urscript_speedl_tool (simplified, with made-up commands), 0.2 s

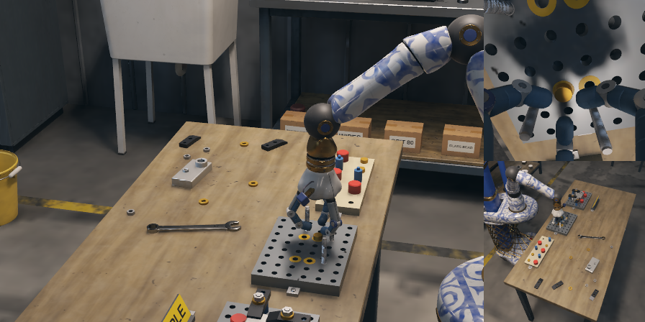R 142 897 1493, -2 100 -1, -54 0 84, 27, tips 0 -22 132, 18 10 132, -18 11 132. Base. Camera 944, -1 44 90, 100 2 0

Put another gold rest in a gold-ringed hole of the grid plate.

speedl(in_tool([0.006, 0.000, -0.196, 0.00, 0.00, 0.00]), a=5)
rq_move(207)
set_thumb([0.000, 0.000, 0.000])
set_index([0.000, 0.000, 0.000])
set_middle([0.000, 0.000, 0.000])
set_base([0.000, 0.000, 0.00])
